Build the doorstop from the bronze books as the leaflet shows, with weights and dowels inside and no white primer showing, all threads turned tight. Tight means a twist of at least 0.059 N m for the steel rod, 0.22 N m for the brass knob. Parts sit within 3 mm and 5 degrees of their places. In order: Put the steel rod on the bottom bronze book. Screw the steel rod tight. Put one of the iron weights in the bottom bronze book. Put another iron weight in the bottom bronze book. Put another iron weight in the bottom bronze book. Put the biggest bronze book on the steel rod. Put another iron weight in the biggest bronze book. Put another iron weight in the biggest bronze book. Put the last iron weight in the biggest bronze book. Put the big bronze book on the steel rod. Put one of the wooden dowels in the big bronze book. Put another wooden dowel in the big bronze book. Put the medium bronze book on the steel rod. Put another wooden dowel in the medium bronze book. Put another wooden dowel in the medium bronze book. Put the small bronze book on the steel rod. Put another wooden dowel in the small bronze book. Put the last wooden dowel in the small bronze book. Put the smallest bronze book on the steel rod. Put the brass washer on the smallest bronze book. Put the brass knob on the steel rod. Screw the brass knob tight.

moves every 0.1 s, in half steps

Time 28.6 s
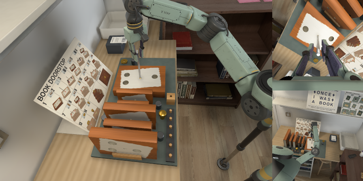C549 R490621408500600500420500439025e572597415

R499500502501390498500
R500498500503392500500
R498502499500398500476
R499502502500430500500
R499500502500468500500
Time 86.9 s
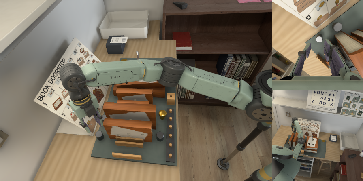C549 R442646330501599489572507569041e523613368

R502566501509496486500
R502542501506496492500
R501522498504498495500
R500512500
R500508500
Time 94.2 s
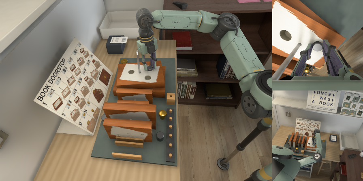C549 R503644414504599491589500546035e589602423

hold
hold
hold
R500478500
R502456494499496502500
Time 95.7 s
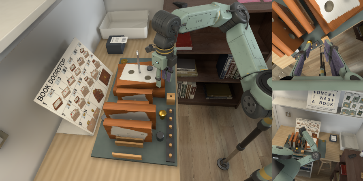C549 R516626367498600497567504574041e591589417

R498488395500480503500e429508486
R491488394502480504500e428494475
R486488393502480504500e418492464
R484490394502480504500e409500459
R480506401502480504500e419500457
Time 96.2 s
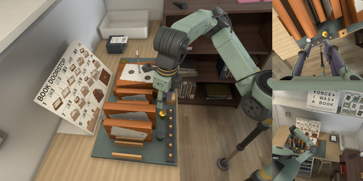C549 R513623339495600499552504585041e571589410

R481526407502476504500e426502455
R487558430505476504500e428538475
R491584454503476505500e439558492
R494600479503478505500e467554506
R498598493503482503500e484546513
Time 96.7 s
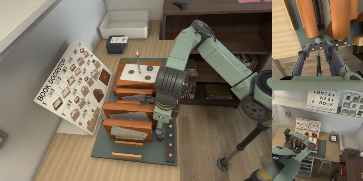C549 R510642325491600502533501594041e554597404

R500578500503486503500e491538514
R500558503500490503500
R500534503500494503500
R502520501500496500500
R500510500500498500500
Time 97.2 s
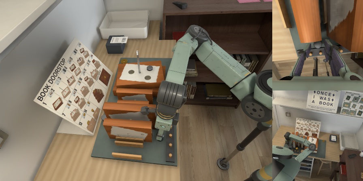C549 R510654325490599502526500597041e552604406

R500506500
R500502500
hold
hold
R500514500
R500528500
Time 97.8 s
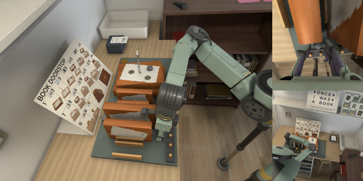C549 R510657325490599502526500597041e552605406

R500530500
R500524500
hold
R500504500
R500500500
R500500500500500500460
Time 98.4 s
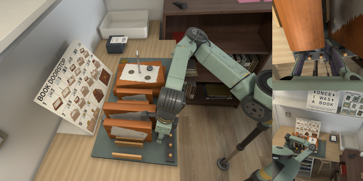C549 R510661325490599502526500597041e552607407

hold
R500500500
hold
hold
hold
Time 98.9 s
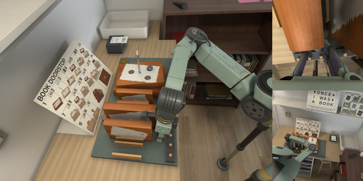C549 R510661325490599502526500597031e552607407

hold
hold
hold
hold
R500478500500502500500
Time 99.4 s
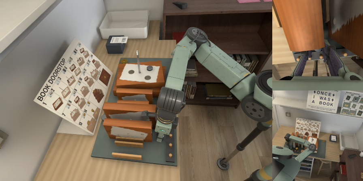C549 R510660325490599502526500597031e552607407

R503454505500508500500
R516438528500522500500
R527432556498534499500
R538444577498540499500
R542458591500542497500e586492547
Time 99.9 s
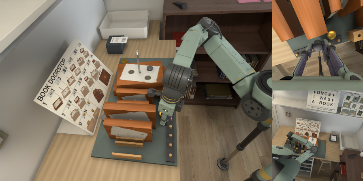C549 R516645338491600504550501586031e564600412

R543468597500542497500e590502545
R539472601500542497500
R525472605501542498500
R507470606501544498500
R485468604501544498500
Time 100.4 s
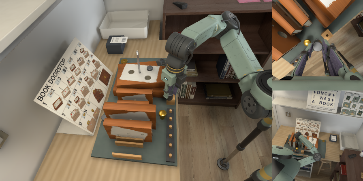C549 R523637365494600506580501560031e588600422

R465468600501544498500
R446468595503544500500e502486494
R435472586503542500500
R429478581504542501500
R431486575503544503500
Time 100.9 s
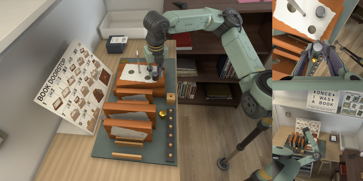C549 R507630389499600509597499525031e588596420

R442500561503538503500
R459514544503528503500
R477520522503516503500
R491518508502508501500
R499510502502504501500
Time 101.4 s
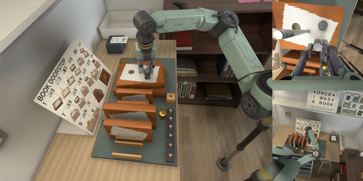C549 R500634397499599510600500506031e584595418

R500504500
R500502500500502500500
R500500500
hold
hold
R500512500
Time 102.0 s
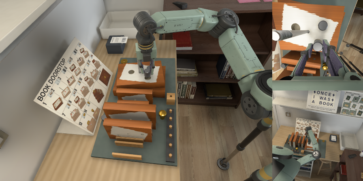C549 R500634397499599510600500505031e584595418

R502524501
R502528501
R501524498
R501526498
R500528500500500500510
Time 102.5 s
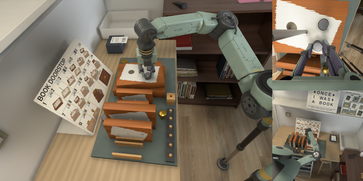C549 R500641397499599511600500505031e584598420

R500518500
hold
hold
hold
hold
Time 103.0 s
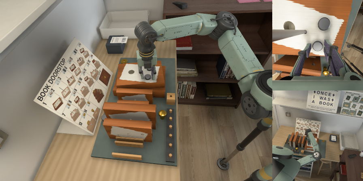C549 R500644397499599510600500505041e585599420

R500476500500494500500e494496498
R497450497500488497500e486488491
R479430491496472492500
R457426483494456488500
R429450473494450488500
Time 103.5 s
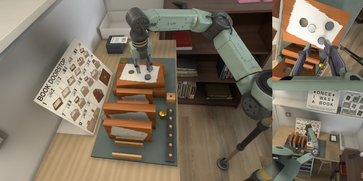C549 R494629395503600507595495530041e577596416

R409484462493450489500
R400508458493454489500
R401520453494458492500
R405524443495458493500
R411524435494458495500
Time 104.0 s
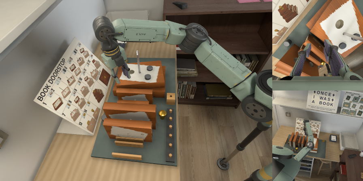C549 R468631382511599503574490566041e548598400

R419526426492458494500
R426526417492458494500
R434528410491458495500
R442532409491458495500
R450550418490456497500
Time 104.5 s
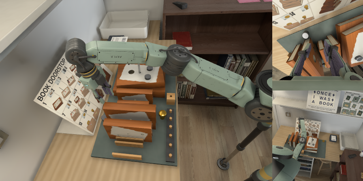C549 R451639360517599499543494590041e528604374

R457566429488454496500
R471570456491462495500
R483562476493472496500
R494542492496482499500
R497526497497490500500
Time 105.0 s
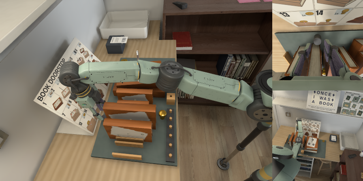C549 R445653351521598497517500599041e521612362

R500510500
R500506500
hold
hold
hold
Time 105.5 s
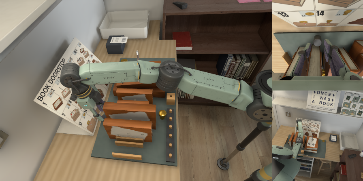C549 R445655351520598497516500599041e521613363

R498514499
R498526499500498500500
R497530500
R497524500
R500512500
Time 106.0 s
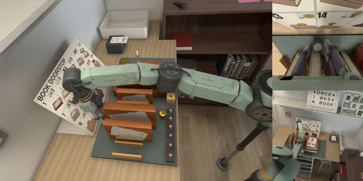C549 R445660351521598497515500599041e521616364

hold
R500500500
R500500500500500500460
hold
hold
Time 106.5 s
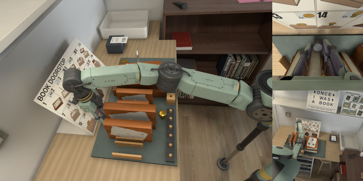C549 R445661351521598497515500599032e521616365

hold
hold
hold
hold
hold
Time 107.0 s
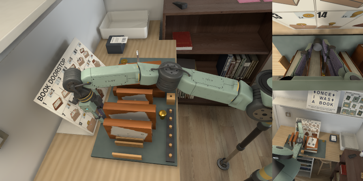C549 R445661351521598497515500599031e521616365

hold
hold
R500478503499502502500
R504456511
R508438538499502504500
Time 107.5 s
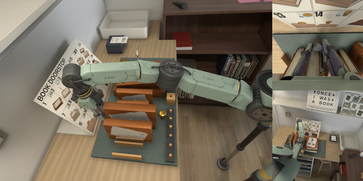C549 R445655353520598496516501599031e521614365

R511432566498504509500
R513438585498504512500
R518442595498504512500
R528448590498504509500
R539448591498506506500
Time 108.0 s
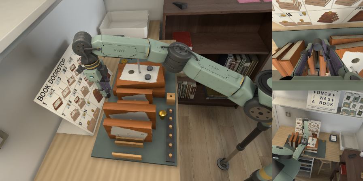C549 R451639376510599494520504598031e530606381

R553452584498504499500
R562456579499504494500
R570458575502504491500e553464546
R575460576502502491500e561454542
R575474576502502491500e560462541
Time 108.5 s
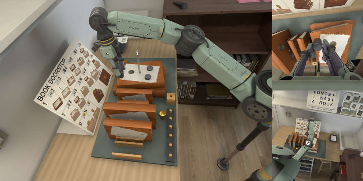C549 R469628397514599494523502597031e544597395

R570492578500504490500e554476539
R548516565500504490500e534494528
R523530545501502493500
R510530526
R503518513501502498500
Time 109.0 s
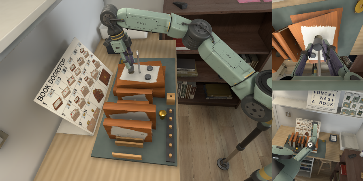C549 R478633410520598494525501597031e553596402

R501508506
R499504502
R499502502
hold
hold
hold
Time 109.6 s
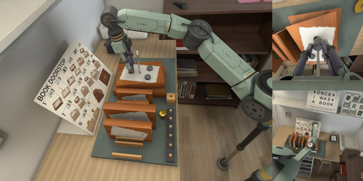C549 R478634411520598495526500597031e553596403

R500510500
R500522500
R499526502
R500524500
R500526500
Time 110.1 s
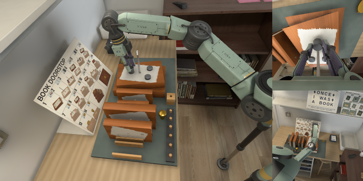C549 R478639411520598495526500597031e554598404

R500528500500500500510
R501516498
R501504498
hold
hold
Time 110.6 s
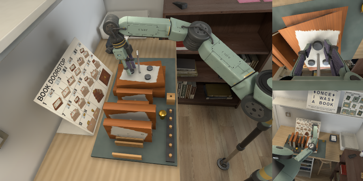C549 R478643410520598495526500597041e554600406

hold
R498478493500498500500
R494458479500498503509
R485454446501498506500
R477460417502496507500
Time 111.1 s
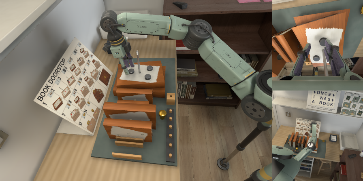C549 R475635403517598495525501597048e553597403

R471466399501494508500
R471470394501494508500
R471474396501494508500
R471472396501494508500
R471472396501496508500
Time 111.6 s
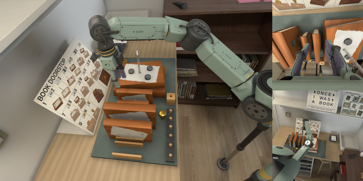C549 R467627375510599498519500598050e548591395

R471474396501496508500
R471478394501494511500
R473484398501494511500
R477502417501494508500
R483518442501496506500
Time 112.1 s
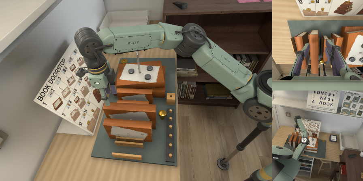C549 R460625350502600500514500599050e540589383

R490522474
R496518489500500503500
R500512500500500503500
hold
R500502500
